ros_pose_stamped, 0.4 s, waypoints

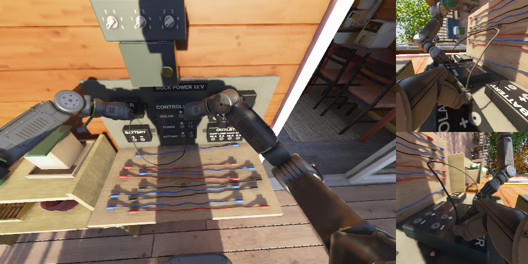R 611 0 256, 68 14 -72, -20 98 0, 0, tips 17 32 104, 14 51 105, 5 38 53, -9 36 47, -19 35 43. L 610 249 268, 69 -13 -72, 19 98 0, 0, tips 19 -32 103, 13 -50 105, 6 -37 53, -8 -36 47, -19 -35 43. Base. Camera 126 -4 655, 70 -4 -71, -6 -100 0
right_pose: {position: {x: 0.6108, y: -0.0003, z: 0.2558}, orientation: {x: -0.093, y: 0.923, z: 0.037, w: 0.370}}
right_gripper: {position: 0.0000}
right_thumb: {thumb_x: 0.0175, thumb_y: 0.0324, thumb_z: 0.1037}
right_index: {index_x: 0.0136, index_y: 0.0508, index_z: 0.1050}
right_middle: {middle_x: 0.0054, middle_y: 0.0378, middle_z: 0.0527}
right_ring: {ring_x: -0.0086, ring_y: 0.0363, ring_z: 0.0470}
right_little: {little_x: -0.0185, little_y: 0.0355, little_z: 0.0428}
left_pose: {position: {x: 0.6095, y: 0.2485, z: 0.2681}, orientation: {x: 0.087, y: 0.923, z: -0.034, w: 0.375}}
left_gripper: {position: 0.0000}
left_thumb: {thumb_x: 0.0189, thumb_y: -0.0323, thumb_z: 0.1033}
left_index: {index_x: 0.0131, index_y: -0.0498, index_z: 0.1054}
left_middle: {middle_x: 0.0057, middle_y: -0.0374, middle_z: 0.0528}
left_ring: {ring_x: -0.0085, ring_y: -0.0359, ring_z: 0.0469}
left_little: {little_x: -0.0187, little_y: -0.0352, little_z: 0.0430}
base: {forward: 0.0000, left: 0.0000, turn_left: 0.000}

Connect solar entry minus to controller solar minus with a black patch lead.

right_pose: {position: {x: 0.6092, y: 0.0001, z: 0.2529}, orientation: {x: -0.092, y: 0.924, z: 0.036, w: 0.369}}
right_gripper: {position: 0.0016}
right_thumb: {thumb_x: 0.0178, thumb_y: 0.0303, thumb_z: 0.1038}
right_index: {index_x: 0.0139, index_y: 0.0519, index_z: 0.1051}
right_middle: {middle_x: 0.0053, middle_y: 0.0378, middle_z: 0.0524}
right_ring: {ring_x: -0.0087, ring_y: 0.0365, ring_z: 0.0469}
right_little: {little_x: -0.0181, little_y: 0.0351, little_z: 0.0428}
left_pose: {position: {x: 0.6075, y: 0.2482, z: 0.2655}, orientation: {x: 0.085, y: 0.923, z: -0.033, w: 0.374}}
left_gripper: {position: 0.0012}
left_thumb: {thumb_x: 0.0190, thumb_y: -0.0303, thumb_z: 0.1034}
left_index: {index_x: 0.0129, index_y: -0.0521, index_z: 0.1054}
left_middle: {middle_x: 0.0057, middle_y: -0.0374, middle_z: 0.0530}
left_ring: {ring_x: -0.0089, ring_y: -0.0353, ring_z: 0.0474}
left_little: {little_x: -0.0184, little_y: -0.0351, little_z: 0.0432}
base: {forward: 0.0007, left: 0.0001, turn_left: 0.000}
